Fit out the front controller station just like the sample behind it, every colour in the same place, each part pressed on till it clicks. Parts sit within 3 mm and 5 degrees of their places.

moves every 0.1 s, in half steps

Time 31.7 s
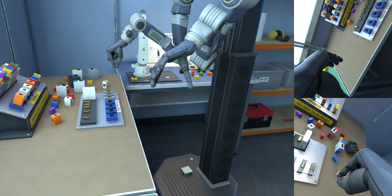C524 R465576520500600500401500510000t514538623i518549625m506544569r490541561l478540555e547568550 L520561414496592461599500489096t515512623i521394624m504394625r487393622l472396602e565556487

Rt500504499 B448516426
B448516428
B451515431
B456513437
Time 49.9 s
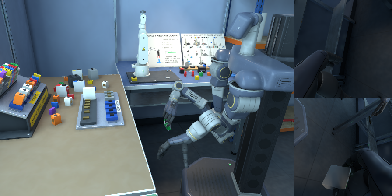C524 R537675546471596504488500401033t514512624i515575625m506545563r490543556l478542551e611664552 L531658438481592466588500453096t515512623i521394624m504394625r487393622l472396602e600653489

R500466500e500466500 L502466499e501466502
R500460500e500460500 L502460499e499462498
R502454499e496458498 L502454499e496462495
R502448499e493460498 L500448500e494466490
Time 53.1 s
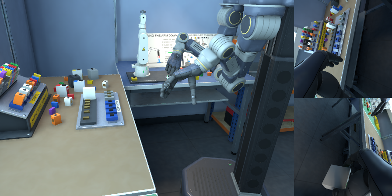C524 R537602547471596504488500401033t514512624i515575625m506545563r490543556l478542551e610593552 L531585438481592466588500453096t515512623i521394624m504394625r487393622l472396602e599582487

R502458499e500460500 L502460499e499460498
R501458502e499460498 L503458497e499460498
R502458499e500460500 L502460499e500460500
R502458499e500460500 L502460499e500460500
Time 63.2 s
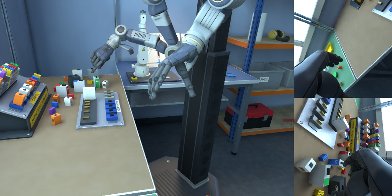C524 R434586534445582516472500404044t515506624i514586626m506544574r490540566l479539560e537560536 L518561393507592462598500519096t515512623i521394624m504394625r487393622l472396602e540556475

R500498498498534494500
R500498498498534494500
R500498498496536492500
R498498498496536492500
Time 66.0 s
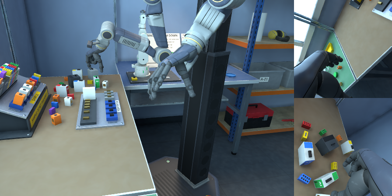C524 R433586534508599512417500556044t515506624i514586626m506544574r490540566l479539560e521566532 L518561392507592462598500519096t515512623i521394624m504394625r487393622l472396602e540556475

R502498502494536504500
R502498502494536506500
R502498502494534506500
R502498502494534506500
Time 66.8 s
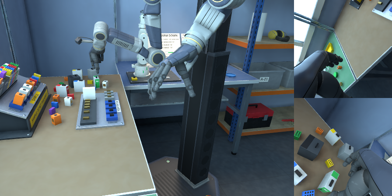C524 R432587535502600501458500591044t515506624i514586626m506544574r490540566l479539560e512568532 L518561392507592462598500519096t515512623i521394624m504394625r487393622l472396602e540556475

R502526500498518504500
R504518500500510502500
hold
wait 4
R502498502
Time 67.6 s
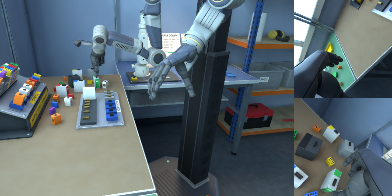C524 R432590535500600500463500593044t515506624i514586626m506544574r490540566l479539560e512568532 L518561392507592462598500519096t515512623i521394624m504394625r487393622l472396602e540556475

hold
hold
hold
R504522498
R506546498t500504500i501497500
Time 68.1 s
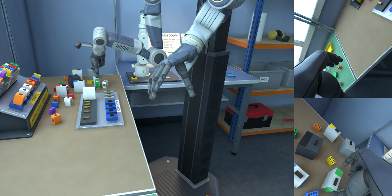C524 R433594534500600500463500593044t515506624i514586626m506544574r490540566l479539560e513567532 L518561392507592462598500519096t515512623i521394624m504394625r487393622l472396602e540556475

R504552498t500505500i501496500
R502546500i500496500
R502526500t500504500i500495500
Rt500504500i500495500
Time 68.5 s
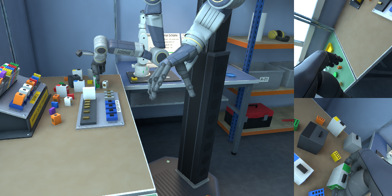C524 R433602534500600500463500593036t515512624i515581626m506544574r490540566l479539560e516567532 L518561392507592462598500519096t515512623i521394624m504394625r487393622l472396602e540556475

Ri500495500
R502500500t500504500i500499500
Rt500506499i501493499m500500499l500500499
Rt501521497i502479496m500500497r500500497l500500498
Rt502533492i504466491l501500497
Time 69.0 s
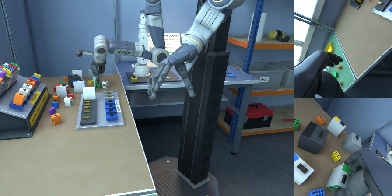C524 R433602534500600500463500593032t515514624i515578625m506544573r490540565l479539559e517567532 L518561392507592462598500519096t515512623i521394624m504394625r487393622l472396602e540556475

R502496502t503536490i504464489m500500497r500500497
R502484502t503538489i504463488m500500497r500500497l501501497
R502474500m500500497r500500497
R500480500m500500497r500500497l500500498
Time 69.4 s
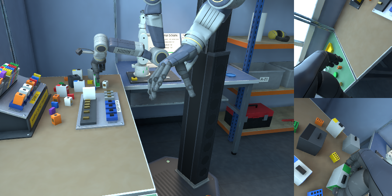C524 R433599534500600500463500593030t515515624i513577625m506544569r490540561l479540555e516567532 L518561393507592462598500519096t515512623i521394624m504394625r487393622l472396602e540556475

R500492500m500500497r500500497l500500498
hold
Rm500500497r500501497l500501498
R502492500
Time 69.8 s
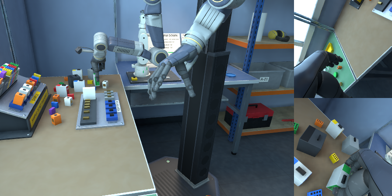C524 R433598534500600500463500593030t515515624i513577625m506544566r491540558l479540553e515567532 L518561392507592462598500519096t515512623i521394624m504394625r487393622l472396602e540556475

R504468496498496500500
R504440490498492500500t502538489m500501498r499501499l500501499
R503426476500482500500
R503426460500472500500
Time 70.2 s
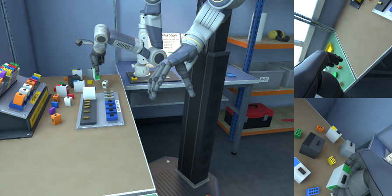C524 R433587531500600500456500590031t515515624i513577625m506545563r490542557l478541552e512568533 L518561393507592462598500519096t515512623i521394624m504394625r487393622l472396602e540556475

R505444450500466500500r500501499l500501499
R505462448500464500500
R505474448500464500500
R505480448500464500500
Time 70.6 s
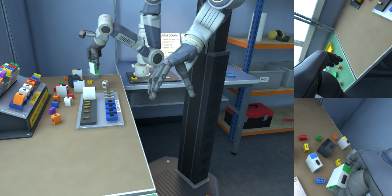C524 R434577520500600500434500575031t515515624i513577625m506545563r490542556l478542551e509568533 L518561392507592462598500519096t515512623i521394624m504394625r487393622l472396602e540556475

R505488448500464500500
R505492448500464500500
R505494448498464500500
R505496448498464500500
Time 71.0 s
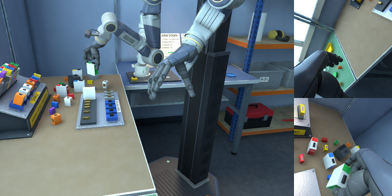C524 R434575508500600500416500554031t515515624i513577625m506545563r490542556l478542551e509568533 L518561392507592462598500519096t515512623i521394624m504394625r487393622l472396602e540556475

R505498448500464500500
R505498448500464502500
R505498448498464502500
R505500450498466500500
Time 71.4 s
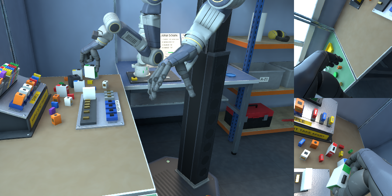C524 R435575496500600500404500528031t515515624i513577625m506545563r490542556l478542551e508568534 L518561392507592462598500519096t515512623i521394624m504394625r487393622l472396602e540556475

R505500450500466500500t501538489r500501500
R505498448500464500500
R505498448498464500500
R505500450498464500500
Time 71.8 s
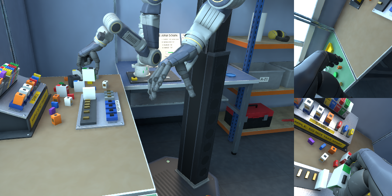C524 R436576485500600500400500502031t514515624i513577625m506545563r490543556l478542551e505568533 L518561392507592462598500519096t515512623i521394624m504394625r487393622l472396602e540556475

R505504450500464500500
R503512454500468500500
R503534472498482500500
R504556492498494502500
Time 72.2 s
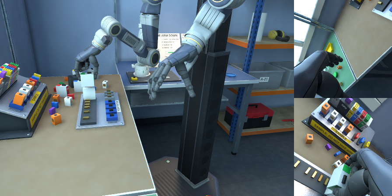C524 R436578476500600500402500480031t513515624i514577625m506545563r490543556l478542551e505568533 L518561392507592462598500519096t515512623i521394624m504394625r487393622l472396602e540556475

R502560502
R502552504
R500536506
R500520506
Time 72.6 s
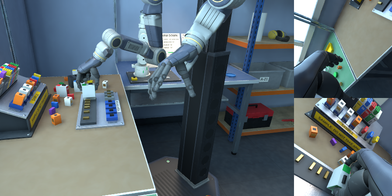C524 R436591476500600500402500479031t513515624i514577625m506545563r490543556l478542551e513567535 L518561392507592462598500519096t515512623i521394624m504394625r487393622l472396602e540556475

R500508504
hold
R502498502
hold
hold
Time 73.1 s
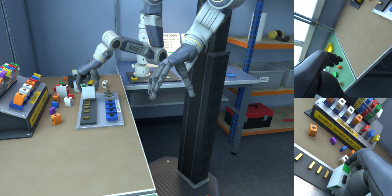C524 R436592476500600500402500479031t513515624i514577625m506545563r490543556l478542551e514567536 L518561392507592462598500519096t515512623i521394624m504394625r487393622l472396602e540556475

R504506504498504498500
R504512506498506496500
R502514504498504498500
R500516502
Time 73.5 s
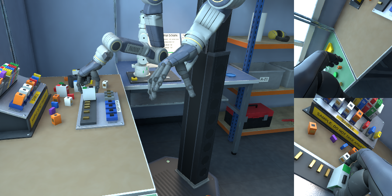C524 R436595477501600498402501482031t513515624i514577625m506545563r490543556l478542551e515567536 L518561392507592462598500519096t515512623i521394624m504394625r487393622l472396602e540556475

R502522500
R504528502t505538489
R502534502
R502536502
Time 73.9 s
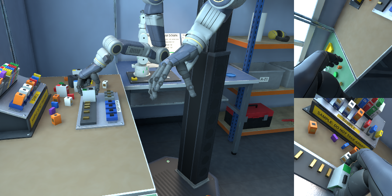C524 R436597477500600497402500482031t513515624i514577625m506545563r490543556l478542551e516567536 L519561393507592462598500519096t515512623i521394624m504394625r487393622l472396602e540556475

R504532502
hold
hold
R502518502
R502506502t504529494i504472493
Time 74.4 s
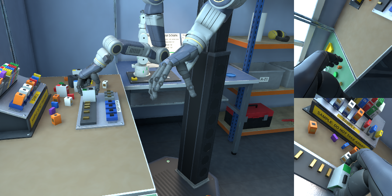C524 R436597477500600497402500482031t513515624i514577625m506545563r490543556l478542551e516567536 L519561393507592462598500519096t515512623i521394624m504394625r487393622l472396602e540556475

R502502500t501510499i501490499
R504502500t500499500i500501500
Rt500498500i500502500
Rt500497500i500503500
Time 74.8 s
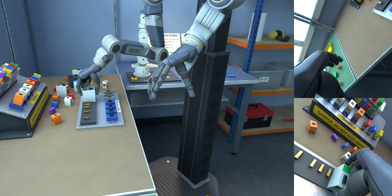C524 R436597477501600498402501482035t513512624i514579625m506545563r490543556l478542551e515567536 L518562392507592462598500519096t515512623i521394624m504394625r487393622l472396602e540557475

R502500502t500496500i500503500
R502498502t501493500i500509500m500499505r500498503l500498503
Rt502495500i501507500m500498507r500497504l500499503
R502494500i501504500m500498508r500498506l501498506
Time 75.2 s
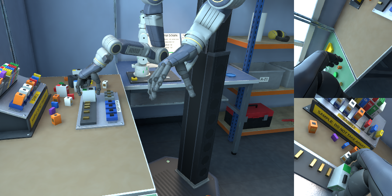C524 R436597477501600498402501482044t514506624i514587625m506543567r490541558l478541553e516567536 L518561392507592462598500519096t515512623i521394624m504394625r487393622l472396602e540556475

R502472500t501500500m500500506l500499504
R500446502m500501504r500500502l500500503
R492430506500502500500r500500502l500500502
R478430514502506500500r500500502
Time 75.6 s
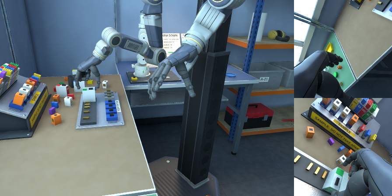C524 R436587477501600498401501483044t515506624i515587625m506544573r490540563l478540557e511568535 L518561392507592462598500519096t515512623i521394624m504394625r487393622l472396602e540556475

R451456531502512500500m500500501r500500502
R429486545500518500500r500500502l501500501
R419498554500520500500r500500502e454498495
R417500554502520502500
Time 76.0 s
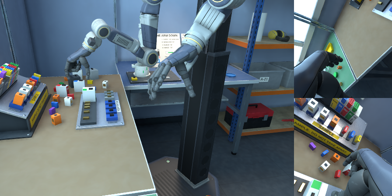C524 R424582484501600499400501493044t515506624i515587625m506544574r490540565l479540559e500568532 L518561392507592462598500519096t515512623i521394624m504394625r487393622l472396602e540556475

R419502554502520502500l500499501
R423506552500520502500
R431514545500518502500
R445522535500514500500
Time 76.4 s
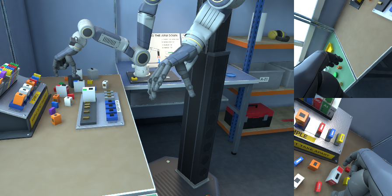C524 R404584497500600499400501509044t515506624i515587625m506544574r490540566l479539560e490566532 L518561392507592462598500519096t515512623i521394624m504394625r487393622l472396602e540556475

R464532523500510502500
R482536512502506502500
R496522506
hold
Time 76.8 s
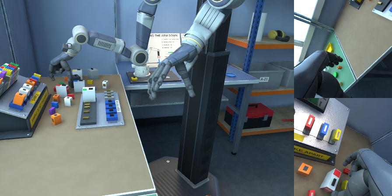C524 R398590501501600500401500514044t515506624i515587625m506544574r490540566l479539560e489566532 L518561393507592462598500519096t515512623i521394624m504394625r487393622l472396602e540556475

hold
hold
hold
R504524498
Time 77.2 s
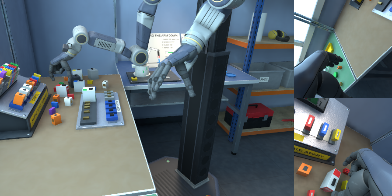C524 R398590501500600500401500514044t515506624i515587625m506544574r490540566l479539560e489566532 L518561393507592462598500519096t515512623i521394624m504394625r487393622l472396602e540556475

R504548496498502500500t500504500i500495500
R504554498t500505500i500494500
R502546500i500494500
R502526500t500504500i500494500
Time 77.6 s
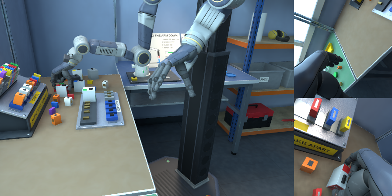C524 R398602500500600499401501515037t515511624i515581625m506544574r490540566l479539560e493567532 L518561393507592462598500519096t515512623i521394624m504394625r487393622l472396602e540556475

Rt500504500i500495500
R502500500i500495500
Rt501500500i500499500
Rt501514499i501486499m500500498r500500499l500500498
R502494500t502528495i503473494m500500497r500500497l501500497
R504466500t503537490i505464489m500500497
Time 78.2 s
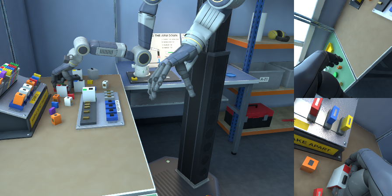C524 R398602500500600499401500515032t515514624i515577625m506544573r490540565l479539558e493567532 L518561393507592462598500519096t515512623i521394624m504394625r487393622l472396602e540556475

R508434498m500500497r500500497l501501497
R518412488500496502500t503538489i505463487m500500497r500500497
R533406475502492500500i504462487m500500497l500500498
R553420461502486500500m500500497r500500497l500500498
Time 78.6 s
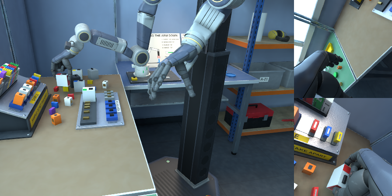C524 R402585497500600500401500512030t515515624i515577625m506544569r490540561l479540555e490566531 L518561393507592462598500519096t515512623i521394624m504394625r487393622l472396602e540556475

R569440447500482500500
R581464438500480498500m500500497r500501497l500501498
R587482434500478498500
R589494432500478500500m500500497r500501498l500501498
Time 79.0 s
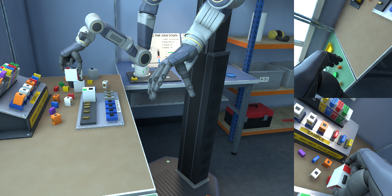C524 R416576486500600500400500500030t515515624i514577625m506544566r490541559l479540553e493567530 L518561392507592462598500519096t515512623i521394624m504394625r487393622l472396602e540556475

R587498432500478500500
R581502438500478498500m500501498r499501498l500501499
R571510447500482498500
R543536469500490500500
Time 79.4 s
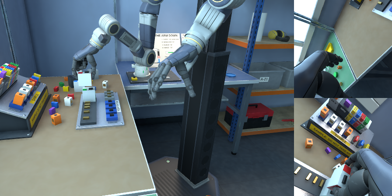C524 R436577471500600500402500482031t515515624i514577625m506545563r490542556l478541551e499568531 L518561392507592462598500519096t515512623i521394624m504394625r487393622l472396602e540556475

R514558490
R502562500
R500554504
R502538506
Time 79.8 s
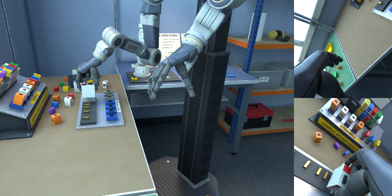C524 R438588469500600500402500480031t515515624i514577625m506545563r490542556l478541551e507568534 L518561392507592462598500519096t515512623i521394624m504394625r487393622l472396602e540556475

R502520506
R500506504
hold
hold
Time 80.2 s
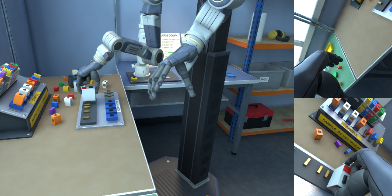C524 R438592470500600500402500480031t515515624i514577625m506545563r490542556l478541551e509568535 L518561392507592462598500519096t515512623i521394624m504394625r487393622l472396602e540556475

R500506502500496500500t502538489r500501499
R498514504500494500500
R500516504
R502516502
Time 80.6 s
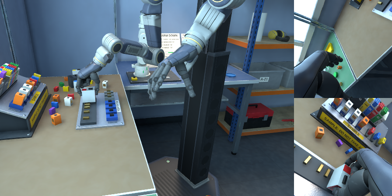C524 R437595471500600500402500478031t514515624i514577625m506545563r490543556l478541551e510568535 L518561392507592462598500519096t515512623i521394624m504394625r487393622l472396602e540556475

R502522500
R502528502
R502534502
R500536502
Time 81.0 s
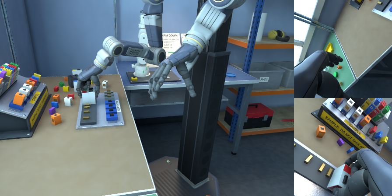C524 R437597470499600499402499478031t514514624i514576625m506545563r490543556l478541551e511567535 L519561392507592462598500519096t515512623i521394624m504394625r487393622l472396602e540556475

R502534502
hold
hold
R502518502
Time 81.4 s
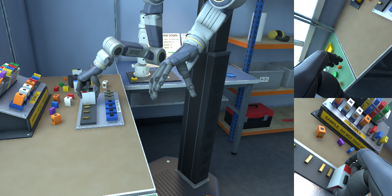C524 R437598470499600499402499478031t514514624i514576625m506545563r490543556l478541551e511567535 L519561393507592462598500519096t515512623i521394624m504394625r487393622l472396602e540556475

R502506502t503530494i504472493
R502504500t501510499i501490499
R502504502t500499500i500501500
R502502502t500498500i500502500
